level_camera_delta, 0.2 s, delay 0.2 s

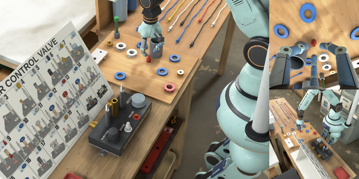R 69 994 1235, 0 100 -1, -100 0 4, 35, tips 0 -26 146, 22 13 147, -22 13 146. Base. Camera 1067, 1 71 71, 100 -1 0

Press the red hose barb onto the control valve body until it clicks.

R501507499501500500495t500504500i495498500m504498500
